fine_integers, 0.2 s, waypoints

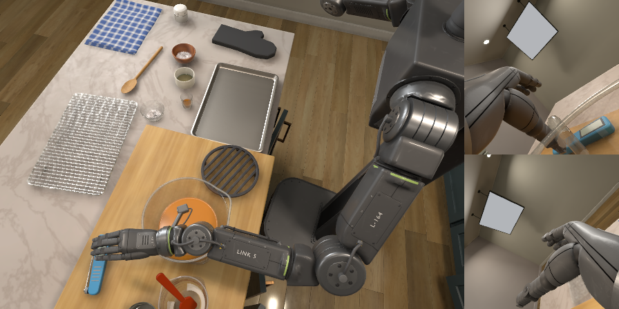R 555 -99 586, 12 98 17, 99 -10 -13, 81, tips 13 -10 103, 18 89 104, 3 90 105, -11 90 102, -24 88 86. L 565 586 187, 61 32 -72, -64 -33 -69, 81, tips 11 11 103, 18 -89 104, 3 -90 105, -11 -90 102, -24 -88 86. Camera 303 630 881, 14 -47 -87, -92 -38 6
55505,-9913,58604,-12084,-9391,-12785,8060,1252,-1034,10329,1775,8898,10428,330,8962,10528,-1055,8989,10218,-2363,8785,8575,56467,58644,18675,-20841,12684,-5088,8060,1124,1081,10303,1771,-8903,10425,336,-8953,10525,-1050,-9012,10210,-2360,-8793,8570

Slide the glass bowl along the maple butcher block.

55449,-9847,58619,-12071,-9392,-12795,8060,1252,-1034,10330,1776,8898,10428,330,8961,10529,-1056,8989,10218,-2363,8785,8576,58942,56216,18649,-20568,13261,-5321,8060,1269,1034,10331,1772,-8900,10427,337,-8949,10526,-1050,-9014,10208,-2359,-8790,8572
